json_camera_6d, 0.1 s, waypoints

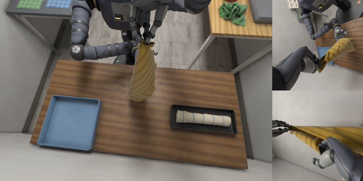R 80 -154 595, 75 10 -65, -37 88 -29, 28, tips 15 25 124, 21 68 125, 4 68 126, -12 69 121, -28 71 109. L 28 -150 373, -18 84 51, 64 49 -59, 0, tips 14 -39 125, 18 -51 126, 3 -53 125, -12 -47 122, -27 -49 110. Base. Camera 877, -3 -32 -95
{"right": {"position": [0.080, -0.154, 0.595], "rotation": [-0.546, -0.456, -0.703, -0.370, 0.884, -0.287], "gripper": 0.028, "thumb": [0.015, 0.025, 0.124], "index": [0.021, 0.068, 0.125], "middle": [0.004, 0.068, 0.126], "ring": [-0.012, 0.069, 0.121], "little": [-0.028, 0.071, 0.109]}, "left": {"position": [0.028, -0.150, 0.373], "rotation": [0.748, -0.215, 0.628, 0.638, 0.494, -0.590], "gripper": 0.000, "thumb": [0.014, -0.039, 0.125], "index": [0.018, -0.051, 0.126], "middle": [0.003, -0.053, 0.125], "ring": [-0.012, -0.047, 0.122], "little": [-0.027, -0.049, 0.110]}, "base": [0.000, 0.000, 0.000]}

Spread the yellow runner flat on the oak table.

{"right": {"position": [0.061, -0.172, 0.597], "rotation": [-0.527, -0.383, -0.759, -0.227, 0.924, -0.309], "gripper": 0.028, "thumb": [0.015, 0.025, 0.124], "index": [0.021, 0.069, 0.125], "middle": [0.004, 0.068, 0.126], "ring": [-0.012, 0.069, 0.121], "little": [-0.028, 0.071, 0.109]}, "left": {"position": [0.028, -0.149, 0.373], "rotation": [0.739, -0.228, 0.634, 0.651, 0.488, -0.582], "gripper": 0.000, "thumb": [0.017, -0.063, 0.115], "index": [0.019, -0.037, 0.120], "middle": [0.004, -0.047, 0.122], "ring": [-0.012, -0.047, 0.122], "little": [-0.027, -0.049, 0.110]}, "base": [0.000, 0.000, 0.000]}
